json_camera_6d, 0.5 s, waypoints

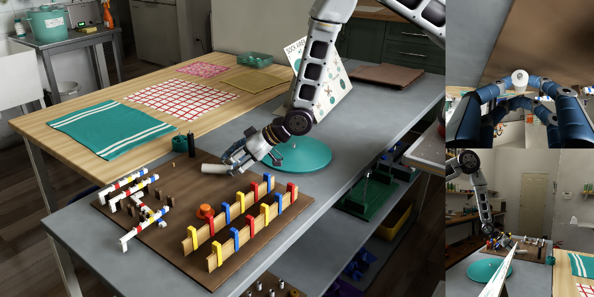R 15 44 1136, -74 50 45, -18 50 -85, 20, tips 18 -17 146, 18 19 146, -18 5 141, -18 -5 141. Base. Camera 1499, -4 -87 -49
{"arm": {"position": [0.015, 0.044, 1.136], "rotation": [0.645, 0.712, 0.276, -0.184, 0.495, -0.849], "gripper": 0.020, "thumb": [0.018, -0.017, 0.146], "index": [0.018, 0.019, 0.146], "middle": [-0.018, 0.005, 0.141], "ring": [-0.018, -0.005, 0.141]}, "base": [0.000, 0.000, 0.000]}

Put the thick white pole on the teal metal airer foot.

{"arm": {"position": [0.019, 0.005, 1.115], "rotation": [0.696, 0.651, 0.302, -0.112, 0.515, -0.850], "gripper": 0.005, "thumb": [0.019, 0.016, 0.126], "index": [0.018, -0.029, 0.114], "middle": [-0.018, -0.027, 0.118], "ring": [-0.018, 0.027, 0.118]}, "base": [0.000, 0.000, 0.000]}
